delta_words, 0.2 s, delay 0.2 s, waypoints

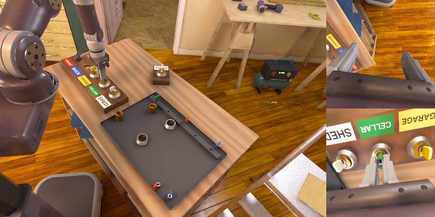R -258 655 762, 0 100 0, -67 0 74, 14. L -601 455 641, 0 100 0, -99 0 -11, 94. Base. Camera 1555, 6 76 65, 100 -7 0

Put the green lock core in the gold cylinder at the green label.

R down 9 ccw 1 close 8 L right 0 tipaway 0
